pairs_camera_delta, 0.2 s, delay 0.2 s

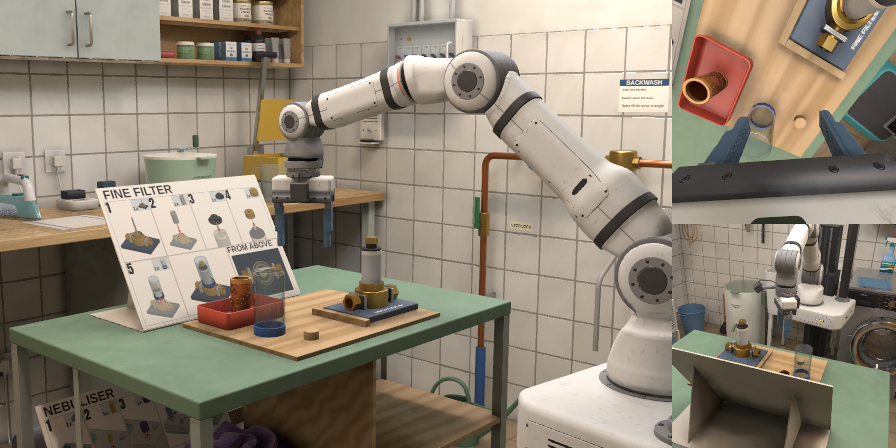R -60 30 1594, 1 99 16, 99 2 -17, 78. Camera 441, 0 -99 -15

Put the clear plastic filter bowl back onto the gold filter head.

position x=-57 y=+17 z=-42 rotation rx=-0.4 ry=-52.0 rz=-8.0
